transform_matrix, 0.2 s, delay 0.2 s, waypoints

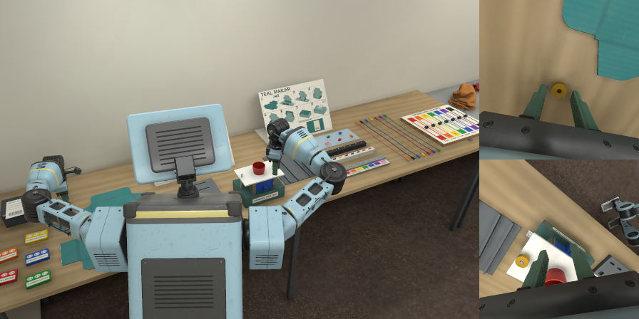R 537 -325 979, -1 0 -100, -96 28 0, 38. L 516 623 832, -1 0 -100, -91 -41 1, 41. Base. Camera -815 -170 2002, 81 0 -58, -1 -100 -1
right matrix: -0.277 -0.961 -0.005 0.537 -0.961 0.277 -0.003 -0.325 0.004 0.004 -1.000 0.979; gripper: 0.038
left matrix: 0.405 -0.914 -0.014 0.516 -0.914 -0.405 0.000 0.623 -0.006 0.012 -1.000 0.832; gripper: 0.041
base: 0.000 0.000 0.000

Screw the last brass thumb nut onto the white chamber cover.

right matrix: -0.268 -0.963 -0.002 0.537 -0.963 0.268 0.003 -0.325 -0.003 0.003 -1.000 0.979
left matrix: 0.405 -0.914 -0.014 0.515 -0.914 -0.405 0.000 0.623 -0.006 0.013 -1.000 0.816
base: 0.000 0.000 0.001
